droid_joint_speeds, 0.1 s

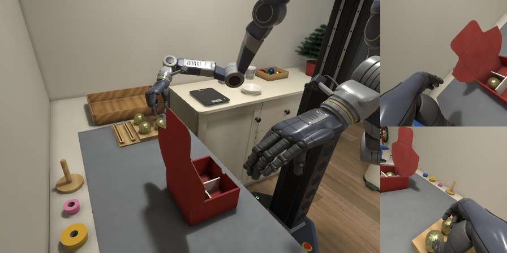R joints 66 27 -39 73 71 -78 -53, 497 -319 96, 10 43 -90, 88 39 28, 31, tips 15 15 124, 15 78 125, 6 44 74, -10 40 66, -21 39 60. L joints 60 25 -43 116 35 -83 -16, 489 277 245, 26 0 -97, -93 26 -25, 96, tips 15 12 123, 21 -106 124, 4 -106 125, -13 -107 122, -28 -104 102. Torso joints 681. Base. Camera 812 503 545, -42 -75 -51, -88 48 3

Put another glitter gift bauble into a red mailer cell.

[0.02, -0.01, 0.05, -0.05, 0.08, 0.00, -0.04, 0.68, 0.000, 0.000, 0.000, 0.000, 0.000, 0.000, 0.000, 0.000, 0.000, 0.000, 0.000, 0.000, 0.000, 0.000, 0.000, 0.00, 0.00, 0.00, 0.00, 0.00, 0.00, 0.00, 0.00, 0.000, 0.000, 0.000, 0.000, 0.000, 0.000, 0.000, 0.000, 0.000, 0.000, 0.000, 0.000, 0.000, 0.000, 0.000, 0.000, 0.000, 0.000, 0.00]
